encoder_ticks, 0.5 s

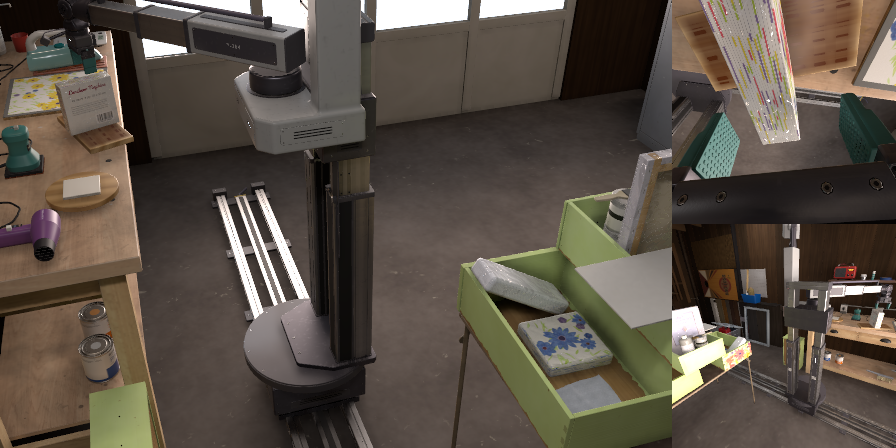R joints 47 167 170 0 -90 -66, 554 -537 403, 1 0 -100, 33 -94 0, 94. Torso joints 816. Base. Camera 421 1778 1241, -24 -79 -56, -96 30 -1
2582,167,170,2053,1026,1296,94,816,0,0,2048

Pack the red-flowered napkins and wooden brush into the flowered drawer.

2582,167,170,2052,1025,1296,94,762,0,0,2048
